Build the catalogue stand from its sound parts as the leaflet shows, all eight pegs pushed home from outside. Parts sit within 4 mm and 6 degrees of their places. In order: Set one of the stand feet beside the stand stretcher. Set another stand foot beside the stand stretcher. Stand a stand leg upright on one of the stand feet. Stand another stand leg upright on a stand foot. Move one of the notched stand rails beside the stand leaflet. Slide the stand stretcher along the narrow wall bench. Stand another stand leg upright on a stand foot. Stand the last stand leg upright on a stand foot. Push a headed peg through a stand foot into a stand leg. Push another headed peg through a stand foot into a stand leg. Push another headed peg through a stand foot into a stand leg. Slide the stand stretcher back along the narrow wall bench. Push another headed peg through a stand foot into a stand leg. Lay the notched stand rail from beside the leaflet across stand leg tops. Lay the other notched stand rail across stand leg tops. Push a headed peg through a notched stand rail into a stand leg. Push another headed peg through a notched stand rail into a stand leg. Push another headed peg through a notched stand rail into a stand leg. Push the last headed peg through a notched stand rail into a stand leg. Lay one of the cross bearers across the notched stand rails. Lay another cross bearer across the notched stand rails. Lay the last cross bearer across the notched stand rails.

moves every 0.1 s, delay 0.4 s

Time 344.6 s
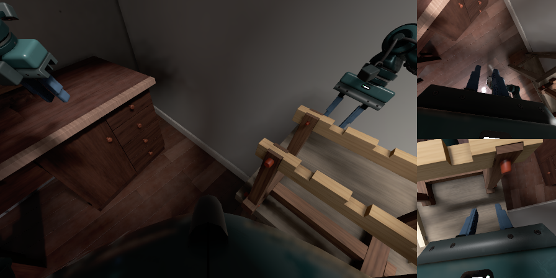C549 R587587340470594482429490570040e621543277 L412561334501597525600499499026e369532262 E500548

hold
hold
B499499500
B497496500
B494492500
B491487500
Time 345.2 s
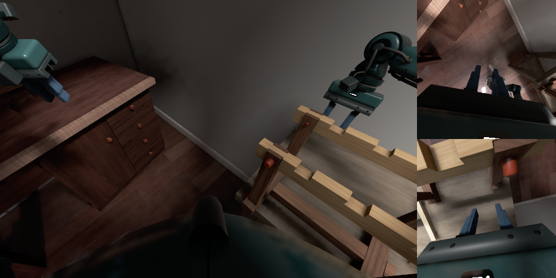C549 R586590339481597482430500571040e621543278 L412561334501597525600499499026e369532262 E500548

B488483501
B485480501
B483477501
B481473501
B478470501
